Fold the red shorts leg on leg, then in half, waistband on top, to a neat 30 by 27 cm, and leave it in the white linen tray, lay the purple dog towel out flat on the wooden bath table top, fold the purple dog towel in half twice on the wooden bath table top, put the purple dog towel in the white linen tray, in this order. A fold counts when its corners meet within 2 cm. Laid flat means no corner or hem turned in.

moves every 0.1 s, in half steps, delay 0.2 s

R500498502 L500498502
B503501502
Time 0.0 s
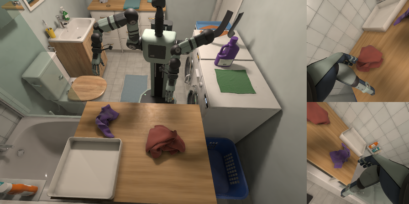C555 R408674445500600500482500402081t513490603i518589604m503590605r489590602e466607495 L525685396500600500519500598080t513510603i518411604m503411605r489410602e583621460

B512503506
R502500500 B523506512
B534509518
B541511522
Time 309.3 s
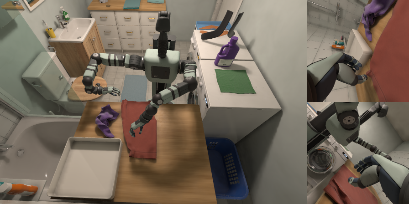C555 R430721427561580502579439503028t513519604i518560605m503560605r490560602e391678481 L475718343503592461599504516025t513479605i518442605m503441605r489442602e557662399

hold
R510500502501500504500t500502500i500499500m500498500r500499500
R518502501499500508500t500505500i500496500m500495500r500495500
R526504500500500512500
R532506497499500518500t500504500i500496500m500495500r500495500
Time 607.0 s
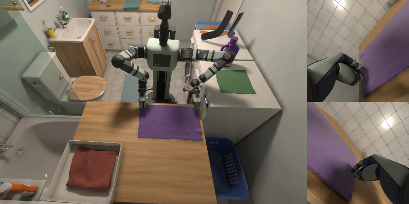C555 R481741409499590457497457410000t512543602i521541604m502540606r489542603e440661452 L584742407503590457494543590001t508472603i519458606m503458605r489458602e638668471

Lt502498501
Lt501497501
Lt501496500
Lt501496500
Lt501495500e505514503
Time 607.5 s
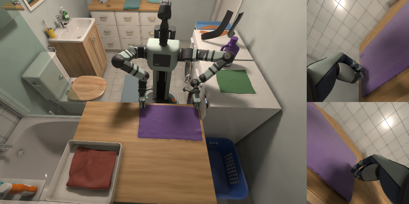C555 R481741409499590457497457410000t512543602i521541604m502540606r489542603e440661452 L584742407503590457494543590000t511469604i518459605m503458605r489458602e638668471

L498500502
R501500504e497500496 L500500502t502494498i499503499m500502499e506520497
Re499500496 Lt502496498i499502499m500502499e505522493
Re501496494 Le498514486
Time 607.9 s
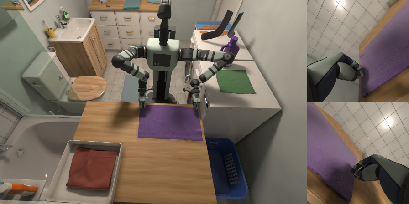C555 R481741409499590457497457410000t512543602i521541604m502540606r489542603e440661451 L584742407503590457495543590000t511466605i518459605m503458605r489458602e639671472

Re501494494 L500500502e493504477
Re501492494 Le486498470
Re503490495 Lt502495499e481494464
R501500504e505484495 L500500502t501495499i501500500e479490465
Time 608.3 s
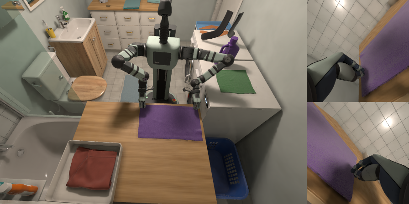C555 R481741409499590457497457410000t512543602i521541604m502540606r489542603e441660450 L584742407503590457495543590000t511467604i517460605m503459605r489458602e638673468

Re509482495 L500500502500498500500e479492465
Re515478494 L498498502e479492467
Re519476493 Le480492471
Re523476493 Lt501496499e483490476
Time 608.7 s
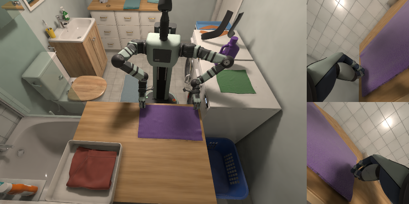C555 R481742409498590457497457410000t512543602i521541604m502540606r489542603e442657448 L584742407503590457494543590000t511467604i518460605m503459605r489458602e634671460

Re523476493 Le485492478
Re523480493
R499496504 Le488494484
Re516484496 Le490494487
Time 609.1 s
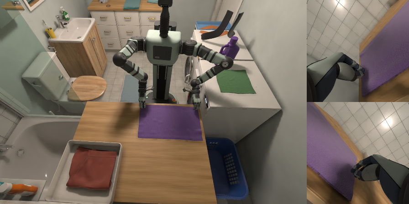C555 R481742409499590457497457410000t512543602i521541604m502540606r489542603e446652446 L584742407503590457494543590000t511467604i518460605m503459605r489458602e631669456

hold
hold
hold
L498496502t501497499
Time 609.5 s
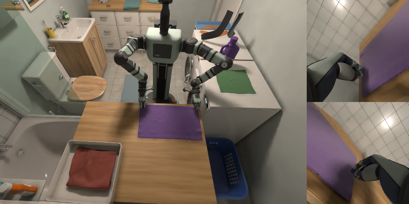C555 R481741409499590456497456410000t512543602i521541604m502540606r489542603e448650446 L584742407503590457494543590000t511467604i518460605m503459605r489458602e630668455

hold
hold
Ri499499500 Lt501496498
hold
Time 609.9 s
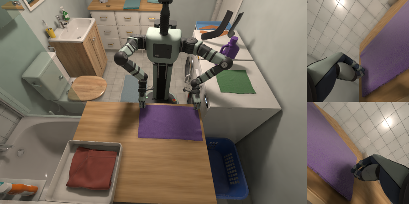C555 R481741409499590457497457410000t512543602i521541604m502540606r489542603e448651446 L584742407503590457494543590000t511467604i518460605m503459605r489458602e630668455

Rm500501500e494498503
Re469506508 Lt501496499
Ri500499499e454510515
R501498504t496496500e456512516
Re462512515
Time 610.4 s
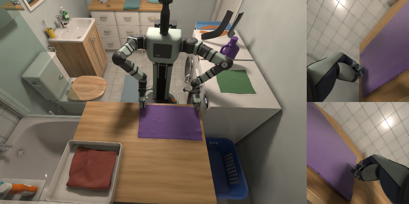C555 R481742409498590457497457410000t512543602i521540604m502541606r489542603e441652448 L584742406503590457494543590000t511467604i518460605m503459605r489458602e630668455

Re468510515
R500498502e470510514
R500500502502500500500e477514511
Re479516511
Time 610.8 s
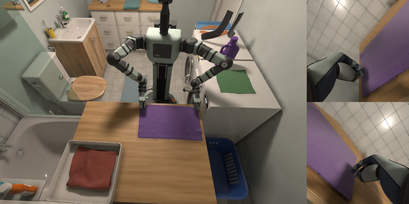C555 R481741410498590457497457410000t512542601i521540604m502541605r489542603e432656451 L584742407503590457494543590000t511467604i518460605m503459605r489458602e630668455

Re477516511
Re477522511
Re479526511
Re484528512 L499498504
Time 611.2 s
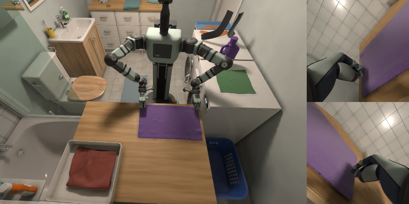C555 R481742409498590457497457410000t512542601i521540604m502541605r489542603e427660454 L584742406503590457494543590000t511467604i518460605m503459605r489458602e630668455

R498498502e485532510
Re486538512
hold
Re497512505
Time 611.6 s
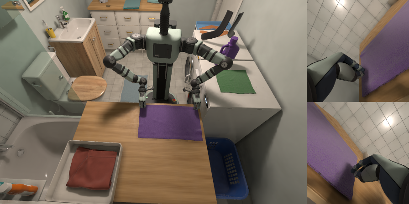C555 R481741410498590457497457410000t512542601i521540604m502541605r489542603e423668457 L584742407503590457494543590000t511467604i518460605m503459605r489458602e630668455

hold
hold
R500500502
R500504502 L499502504
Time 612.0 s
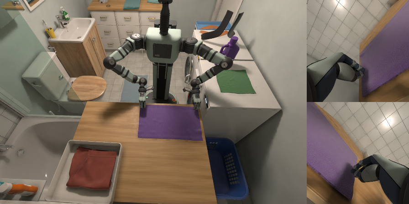C555 R481741409498590457497457410000t512542601i521540604m502541605r489542603e423669457 L584742407503590457494543590000t511467604i518460605m503459605r489458602e630668455

R499506504 L499506504e500514502
R499510504 L499510504e503516506
R499514504 L501512506e501516504
R499514504 L499514506e498516500
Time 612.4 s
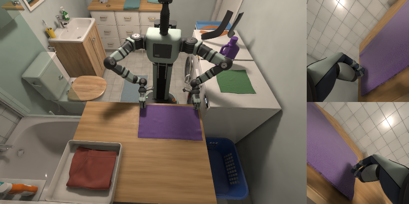C555 R481743409498590457497457410000t512542601i521540604m502541605r489542603e424669456 L584743407503590457494543590000t511467604i518460605m503459605r489458602e630670456

R499514504 L499514504e498514500
R499514504 L499514504e498516502
R501514504 L499512504e499518504
R499512504 L499510504e501512504
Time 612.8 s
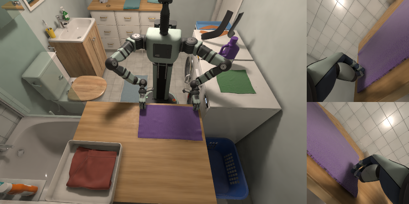C555 R482746409499590457497457410000t512542601i521540604m502541605r489542603e428669454 L584747407503590457494543590000t511467604i518460605m503459605r489458602e630674456

R499508504t497503499i499494498m501497499r500496500 L501508504t503481492i498512494m501506497r500504500e501510504
R499506504t500519490i497486494m501492496 Lt506468481i496521488m501511494e501508504
Rt504530478i495479488m502487492 Lt508462473i496526483m501513492
Rt505530477i496480487 Lt508466475i496523484
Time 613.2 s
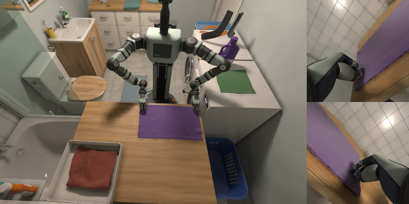C555 R482747410499590456497456410000t511545600i520537603m502541605r489540603e429669453 L584748408503590457494543590000t511461602i518462604m504460605r489460602e630676457

Rt507527479i499480487 Li496521486
Rt506525481
Rt506524481i498482488 L499502504m501513493
R499506506t507524481 Lt508468476i496521486
R497506508 L497504508e501510504
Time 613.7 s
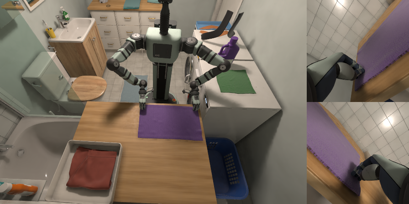C555 R482747410498590457497457410000t511550598i517534602m503541605r489539603e429669453 L584748408503590457494544590000t511459602i518464603m504460604r489461602e631676457

R495506511 L495504511t508468476e501514506
R494506515 L494502515e501516506
R491506519t507524481i497481487 L492504517500502500500i496522485e499518504
R489506520 L491504519e498518502
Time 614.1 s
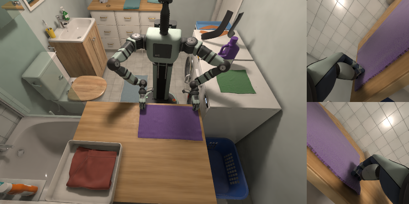C555 R481748411499590456497456410000t511551598i517535602m503541605r489539603e432667451 L583748409503590457494544590000t511458601i518463603m503460605r489461602e631679459

R489506520502500500500m502486492 L491504519e499520506
R489506520 L491504519502502500500e499520510
R489506520 L489504520e504524518
R489506520 L489502520500502498500e510530525
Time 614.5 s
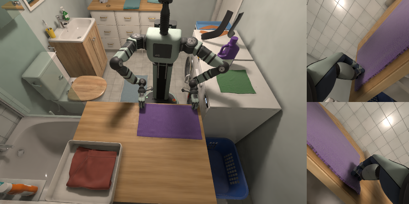C555 R480747414499590457497457410000t511551598i517535602m503541605r489539603e439663448 L582749412502590456495544590000t511457601i518464603m503460605r489461602e631682460

R489506522 L491502519e510530529
R487506522 L491502519500502500500e510526531
R487506520500502502500t507523482 L491502519e508524529
R487506520e559504490 L491502519500502500500e506524529
